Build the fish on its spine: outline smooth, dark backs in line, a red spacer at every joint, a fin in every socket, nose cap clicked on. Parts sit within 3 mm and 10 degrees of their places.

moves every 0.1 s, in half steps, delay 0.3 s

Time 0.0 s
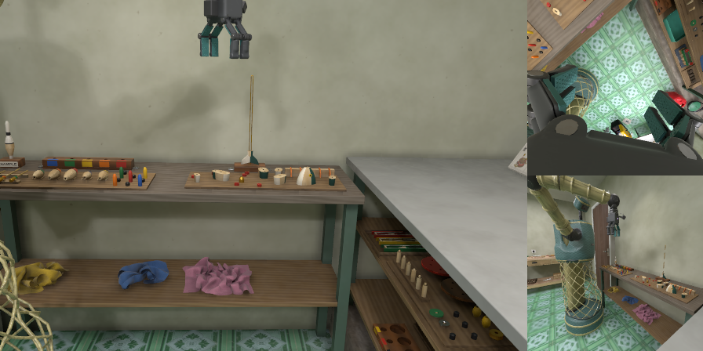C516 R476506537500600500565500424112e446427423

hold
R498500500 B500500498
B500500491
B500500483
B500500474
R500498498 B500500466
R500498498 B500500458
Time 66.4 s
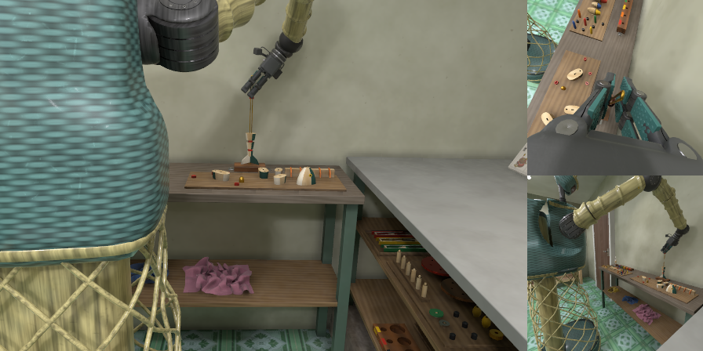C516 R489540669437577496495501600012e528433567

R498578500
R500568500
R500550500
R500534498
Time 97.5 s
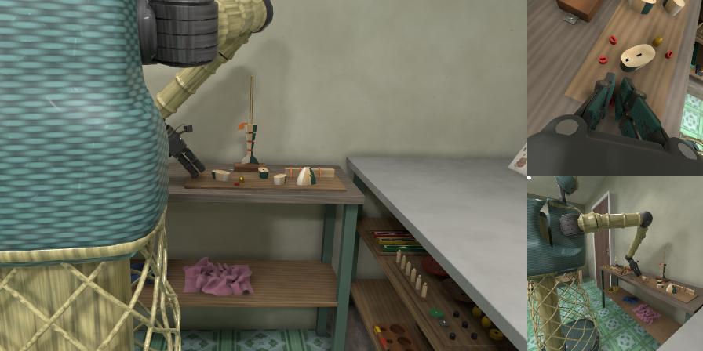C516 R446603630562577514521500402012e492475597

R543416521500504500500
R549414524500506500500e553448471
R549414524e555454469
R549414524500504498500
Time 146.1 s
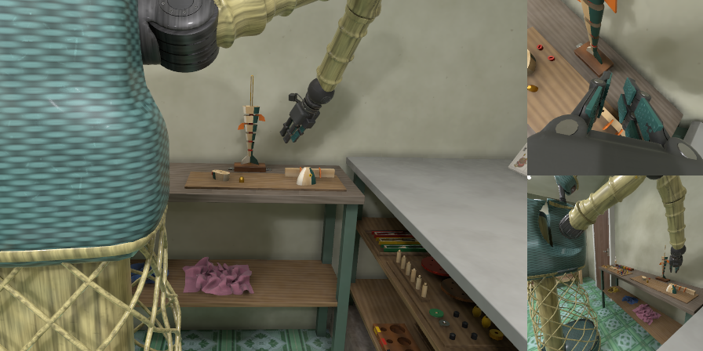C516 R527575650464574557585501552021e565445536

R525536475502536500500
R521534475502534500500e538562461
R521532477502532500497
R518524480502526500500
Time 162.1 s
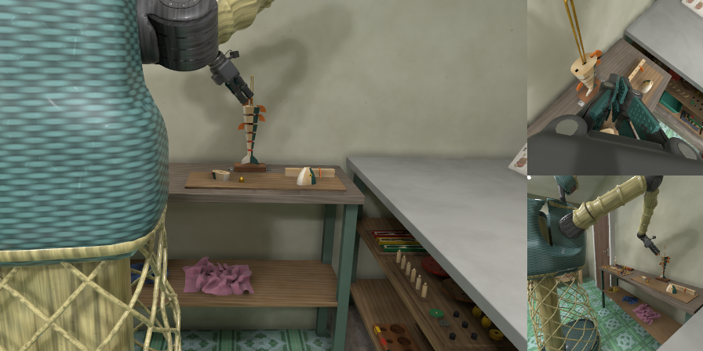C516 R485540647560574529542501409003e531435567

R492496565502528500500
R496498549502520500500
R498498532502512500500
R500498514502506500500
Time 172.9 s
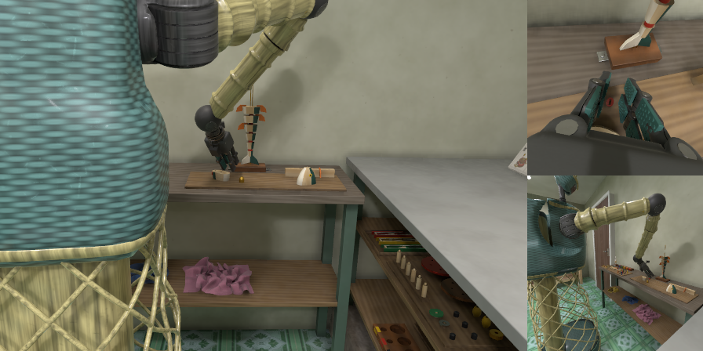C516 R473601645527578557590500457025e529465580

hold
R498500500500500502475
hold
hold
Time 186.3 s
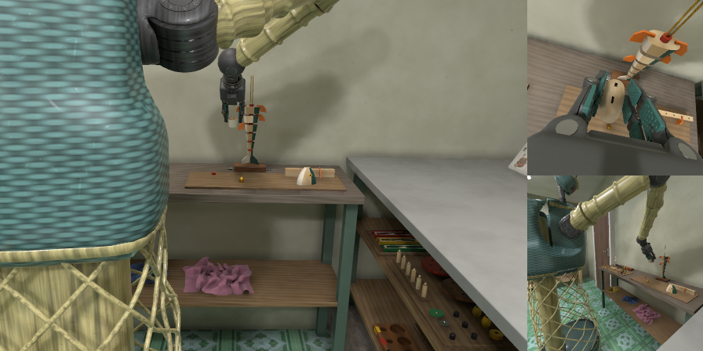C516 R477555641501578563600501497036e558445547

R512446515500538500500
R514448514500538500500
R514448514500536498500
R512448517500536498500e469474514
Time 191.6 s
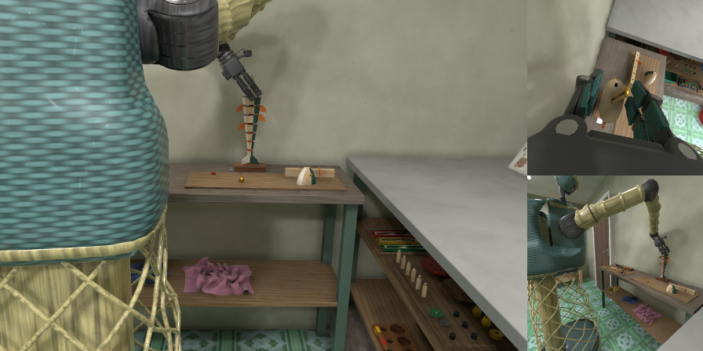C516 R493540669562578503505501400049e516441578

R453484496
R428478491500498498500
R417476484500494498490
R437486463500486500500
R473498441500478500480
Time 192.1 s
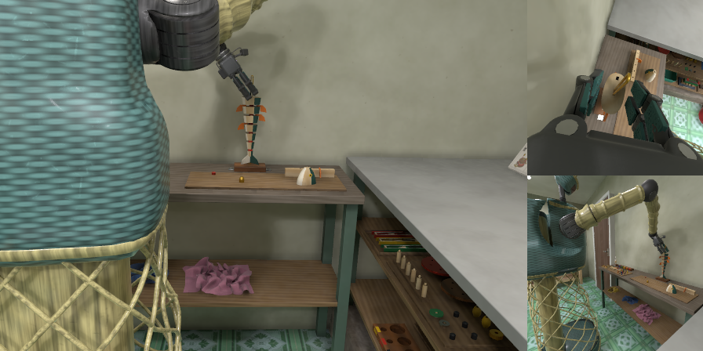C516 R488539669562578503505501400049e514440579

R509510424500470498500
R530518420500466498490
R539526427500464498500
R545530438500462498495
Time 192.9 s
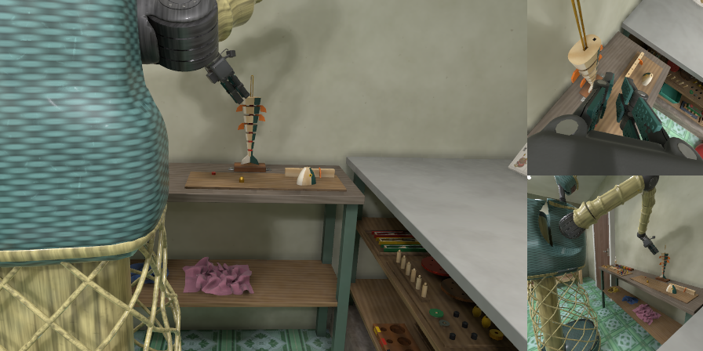C516 R483541645558576528542501409015e527430567

R578552498502464498500
R578554498502464498500
R581554500502462498500e579548436
R583554500502462500500e580554430
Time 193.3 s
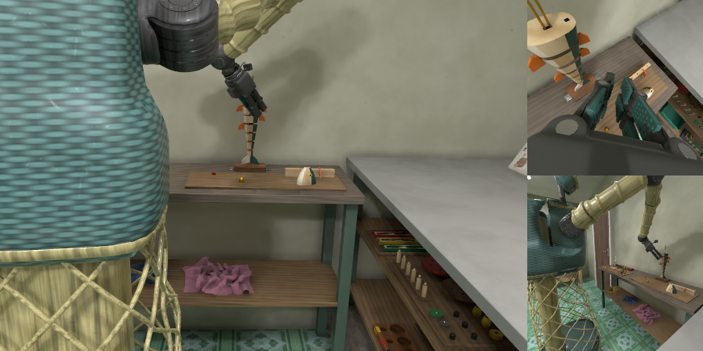C516 R499552640549576543565501424014e546437555

R583554500502464500500e576554426
R583554500502464498500
R583556500502462498500
R581554500504462500500
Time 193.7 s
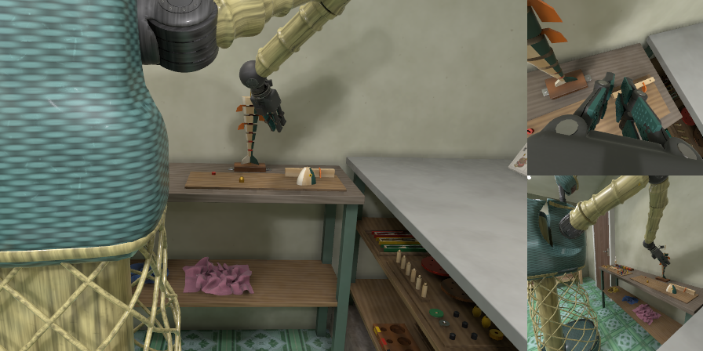C516 R517564640535575556584501446014e563446541

R580554498504464500500e548552434
R582552498502464500500e539544441
R574548499502468500500
R562542498502472500500
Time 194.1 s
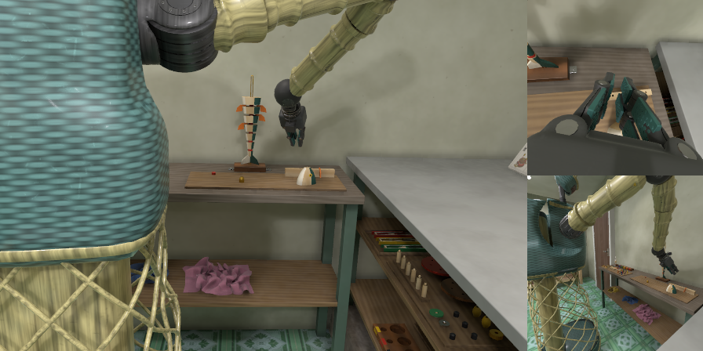C516 R534577640518574565596501472014e575457526

R544528499502480500500
R526516499502488500500
R510506499500494500500
R502500500
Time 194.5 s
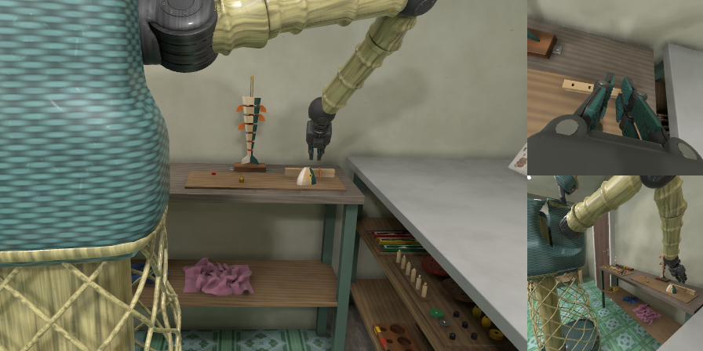C516 R551588640501572569600501497014e582465517

hold
hold
hold
hold
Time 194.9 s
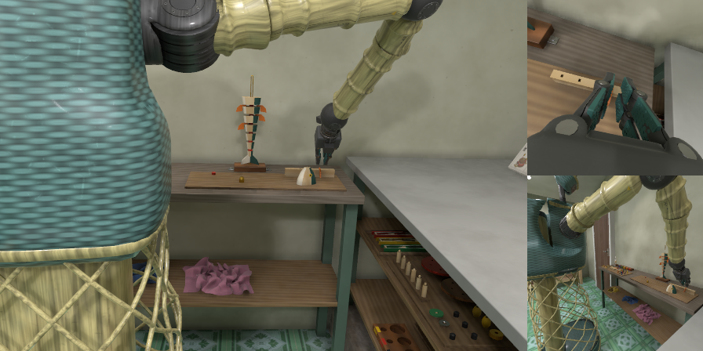C516 R555591640496572569600502503014e582467516

R498498500
R498498500
hold
hold
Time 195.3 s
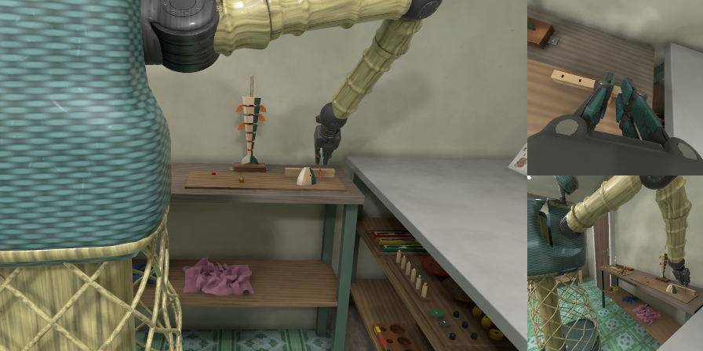C516 R554590640497572569600502503014e582466516

hold
R500502500
R498506500
R498518500
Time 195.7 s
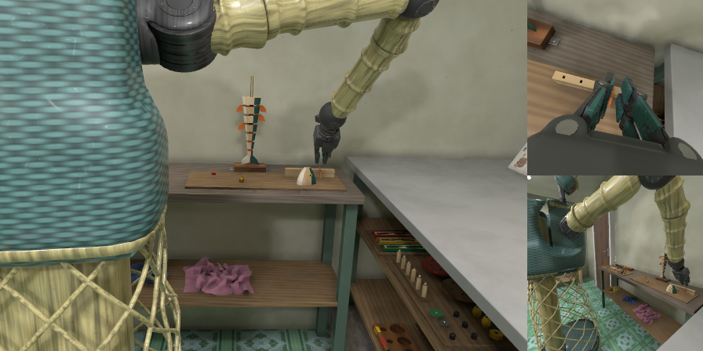C516 R554590640497572569600502503014e582467516

R500532500
R500540498
R500538498
R500528500
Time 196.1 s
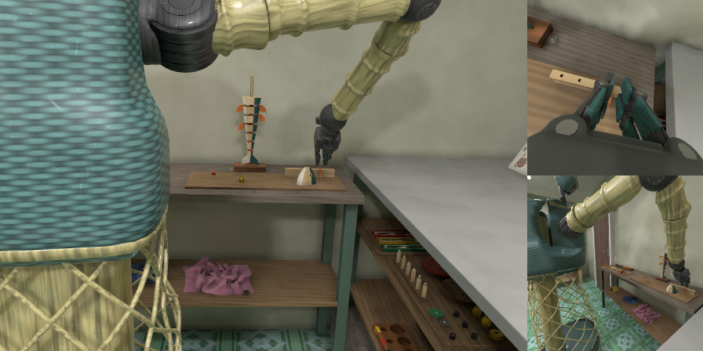C516 R554593640497572569600502503014e582468517

R500516500
hold
R498498498
R496496498500500500485
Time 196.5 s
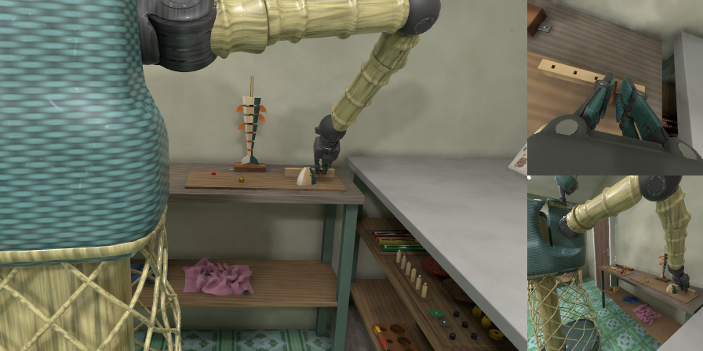C516 R555600640497572569600502503014e583476518

hold
hold
hold
hold
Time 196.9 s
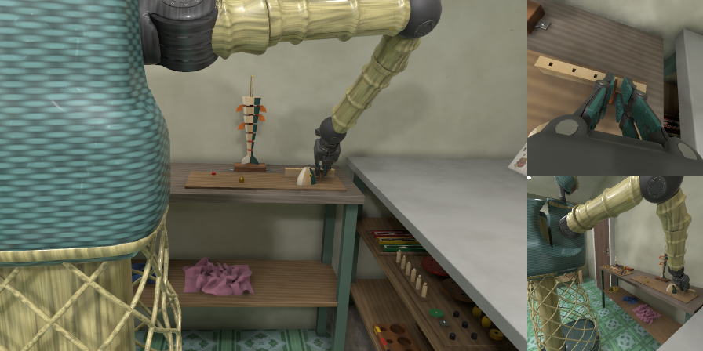C516 R555601640497572569600502503013e583476518

hold
hold
hold
R502500500
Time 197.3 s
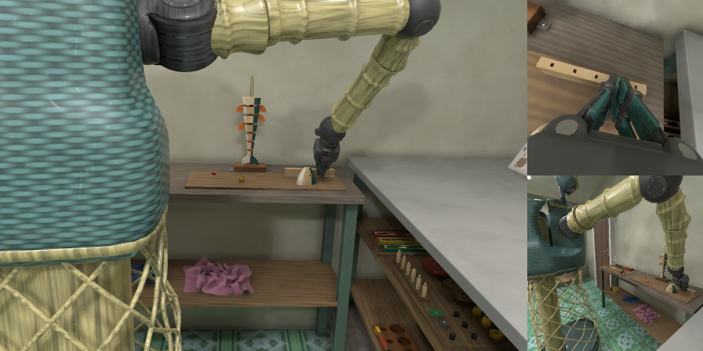C516 R555601640497572569600502503003e583476518

hold
hold
R500480500
R500460500e502474486
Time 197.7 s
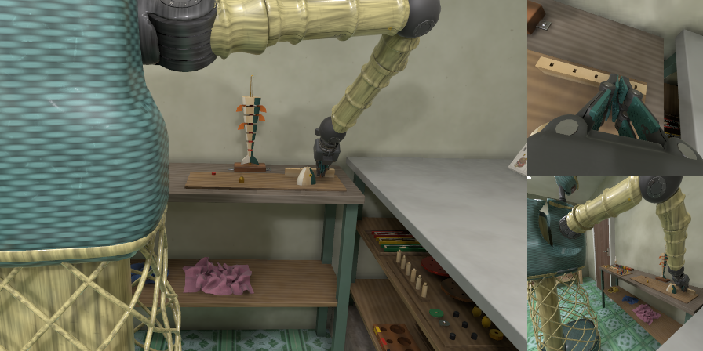C516 R555601640496572569600502503003e583476518

R498446500e499460488
R494440501502498498500e492448497
R481438508500486498500e481434512
R468438516498474500500e471424528
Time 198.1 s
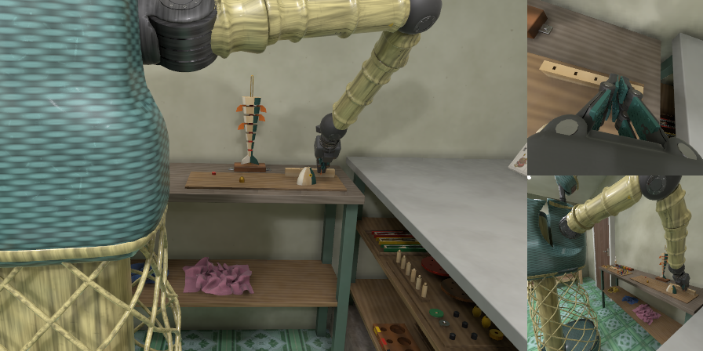C516 R555598640496572569600502503003e583473517

R460440521498468500500
R458442521498464498500
R456444521500462498500
R458446521500462500500
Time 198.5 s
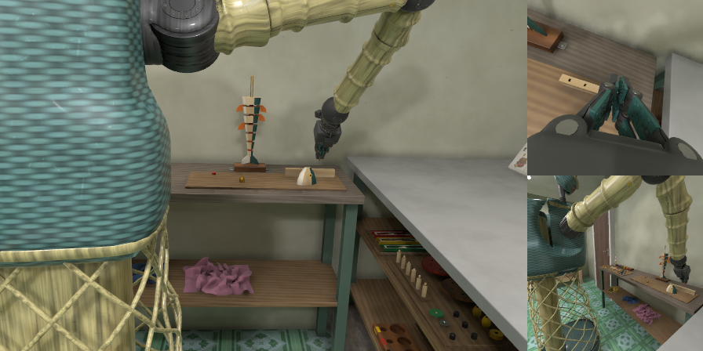C516 R552585642490572569599502513003e580460518

R460446523498462500500
R462446523498462500500
R462448523498462500500
R462450523500462500500
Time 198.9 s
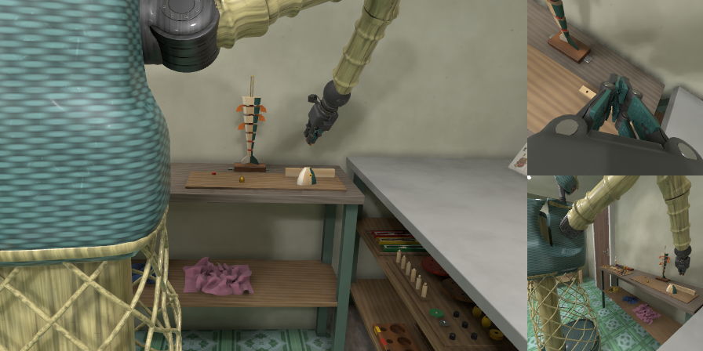C516 R543572647472572563592501540003e571445526

R459450523500464500500
R456448521498464500500e462476537
R454448522498462498500e460478539
R455450524500462498500e464486537
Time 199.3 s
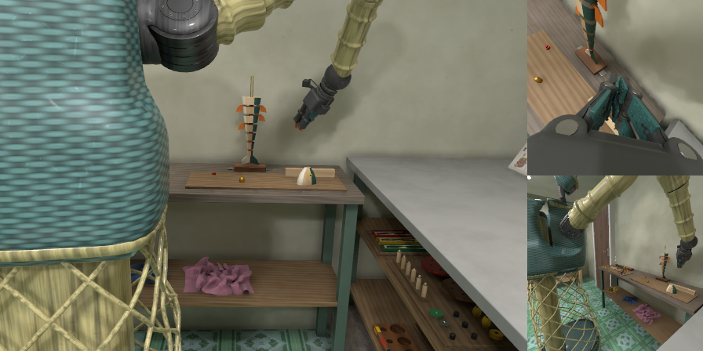C516 R536562651457573553579501562003e563437534

R457452523500464500500e466492536
R457452525500464500500
R455454526500464500500
R453456526498464500500
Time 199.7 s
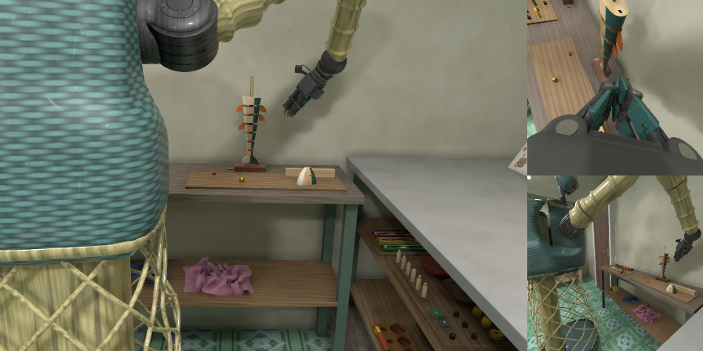C516 R525549657443574536555501584003e555432542

R451454526500462500500
R453456524500464500500
R457458523500466500500
R459460523500468500500
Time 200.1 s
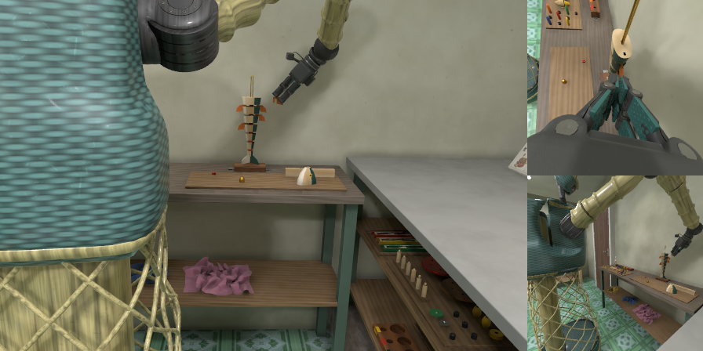C516 R517540662436574521533502594003e547432551

R468470516500474500500
R477480509500484500500
R490490503500494500500
R498496500500498500500
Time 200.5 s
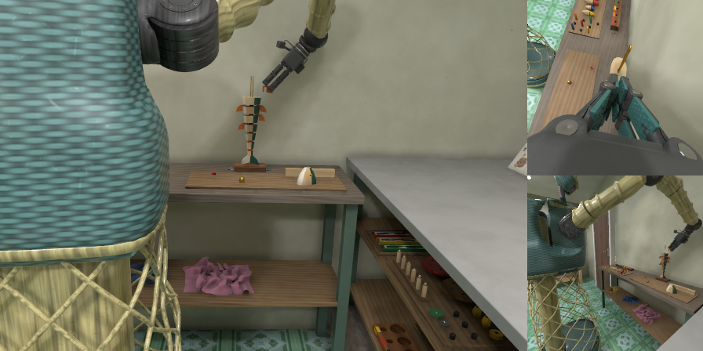C516 R507530668433574501503502600003e538433560

hold
hold
R496516500
R494532501
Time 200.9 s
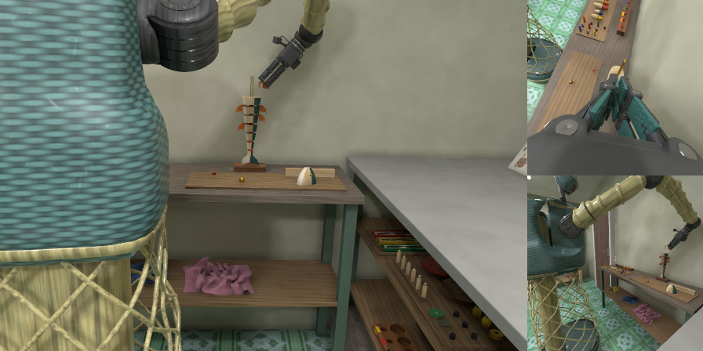C516 R504527669433574496495502600003e535434563

R496538502
R498536502
R500528498
R498516498
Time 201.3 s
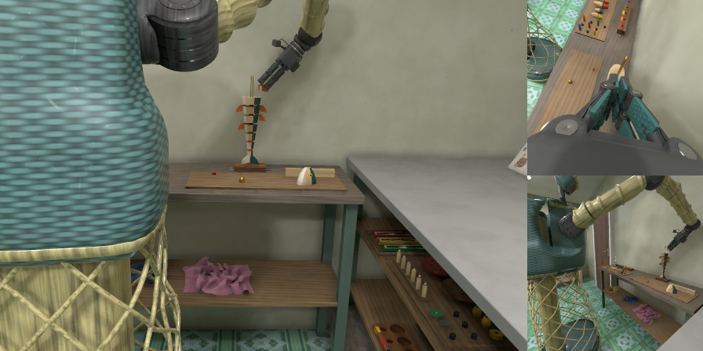C516 R504530669433575496495502600003e535436564

R498506498
hold
hold
hold
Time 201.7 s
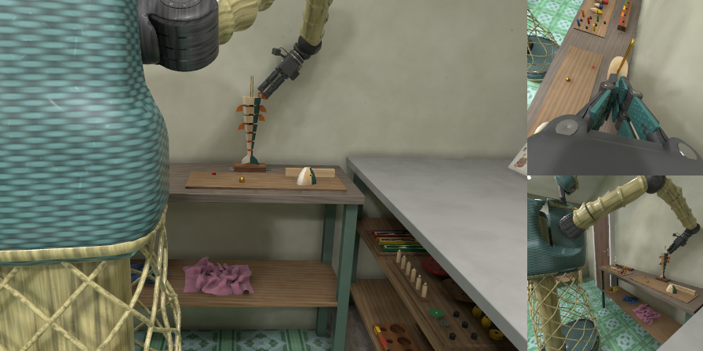C516 R504537670433574496496502600003e535439566

R498508500e493500505
R498516500
R496522498
R496524498
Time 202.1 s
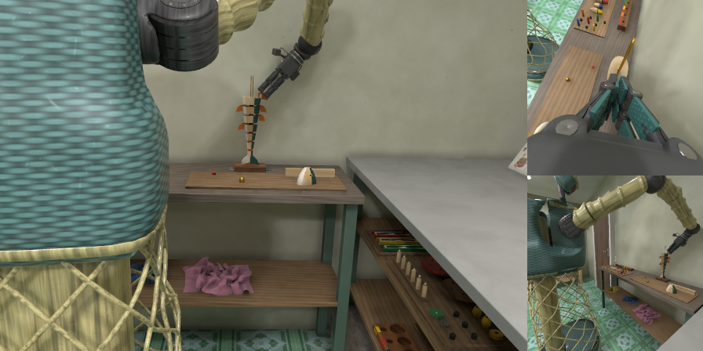C516 R504537670433574496496502600003e535440566

R496526498
R496524498
hold
R498514498
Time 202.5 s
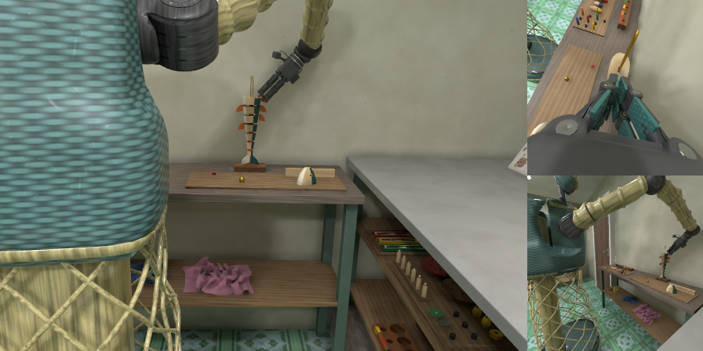C516 R504540670433574496496501600003e535441567

hold
hold
R496506500
R496500500500500496510
R496498500500500498508
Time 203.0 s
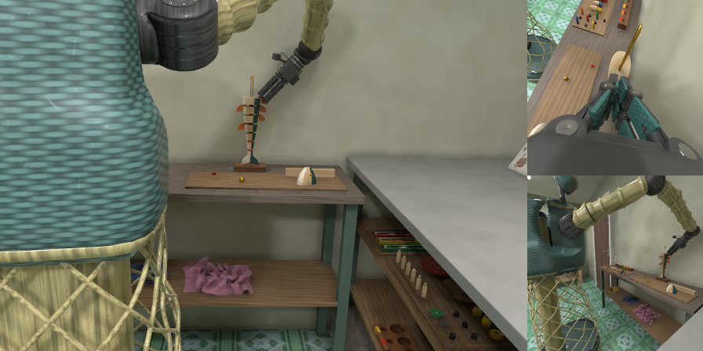C516 R504541670433574496496501600003e535442567

hold
hold
R500498498
hold
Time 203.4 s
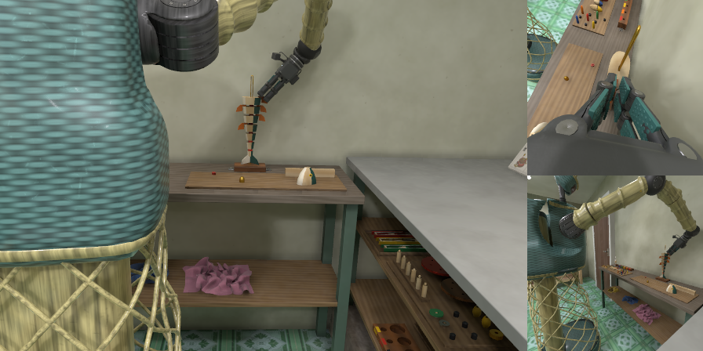C516 R503541670433574496496502600013e535441567

hold
hold
R518492500
R536484498500500500503
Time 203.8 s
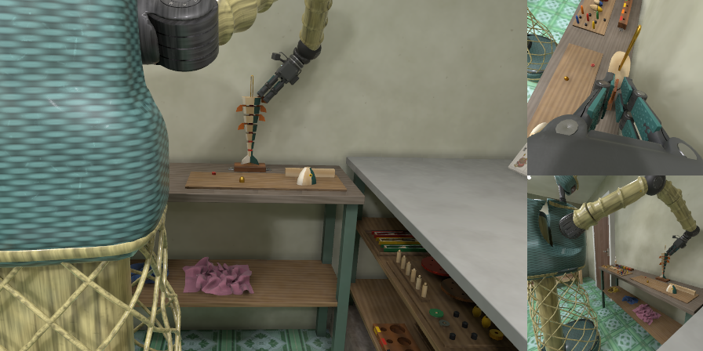C516 R503541670433574496496502600014e535441567

R532478480500506500500
R513476460500514498508
R488474435500522498500
R468480421500528498500e530424420
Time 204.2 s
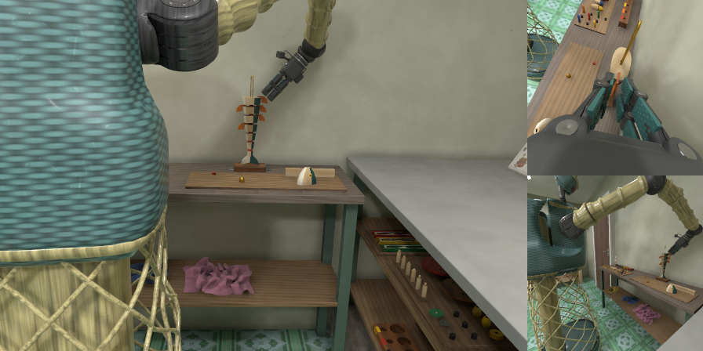C516 R507540670433574496496502600016e536441566

R453510431500530498500e519442437
R444544454500530498500e506470467
R441574475500530498500
R440582487500530498500
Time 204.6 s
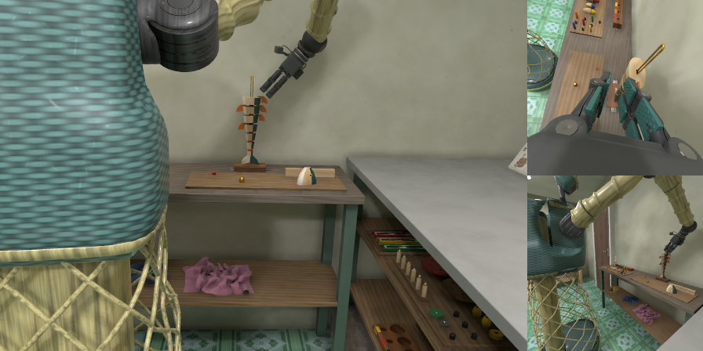C516 R505535655434575509515501599024e543429552

R438584487500530498500
R436582488500528498500
R436584488500528500500
R436586490500530500500
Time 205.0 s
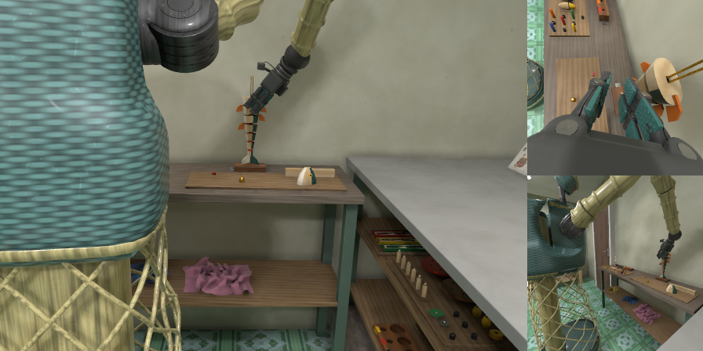C516 R492552650439576523537501593024e544426549

R438586489500530498500
R438584489500530498500
R436584490500530500500
R438584489500528500500
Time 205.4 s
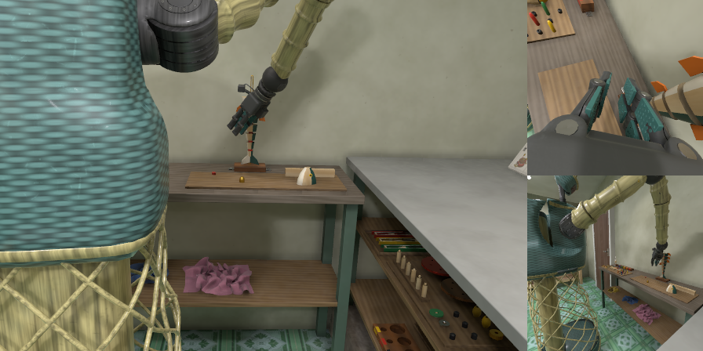C516 R480568647446577534555502584024e544435555

R446578490500526500500
R455564493502522500500e517592520
R465546494502516500500e514572512
R477530495500510500500e505548509
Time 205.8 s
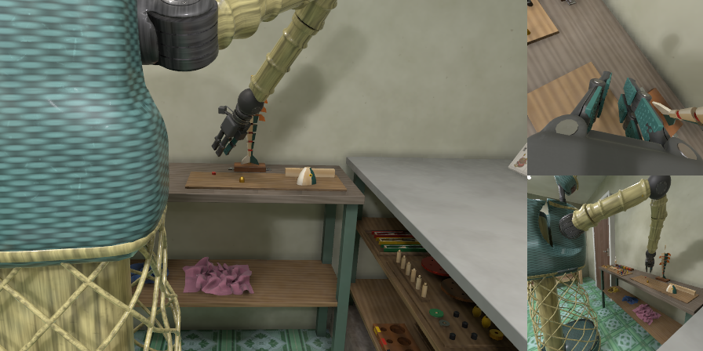C516 R465589644456578545573502568024e545451563

R488514499e504526503
Re504508500
hold
hold
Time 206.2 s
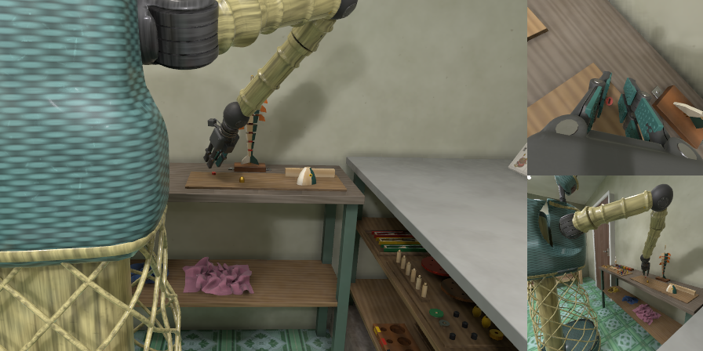C516 R458598643462578550580501560024e547465567

R498512500
R498524500
R500526500
R500518500
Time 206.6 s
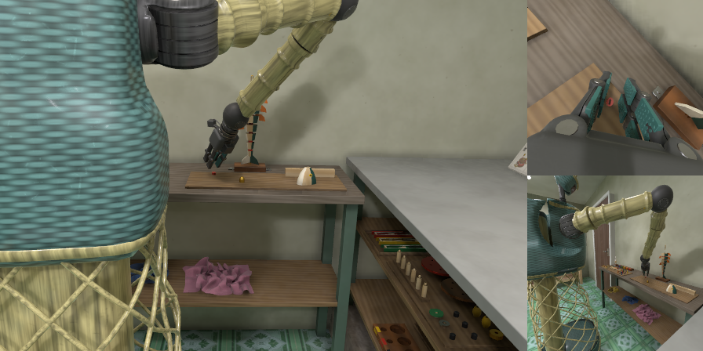C516 R458598644462578550580501560024e547466567

R498510500
R498502500
hold
R500498498500500500476
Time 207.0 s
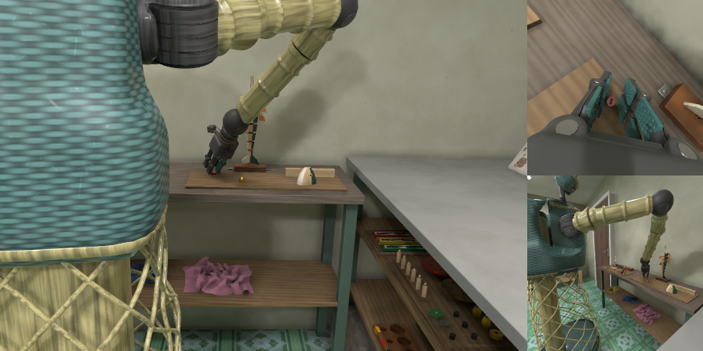C516 R458604644462578550580501560024e547471568

hold
hold
hold
hold
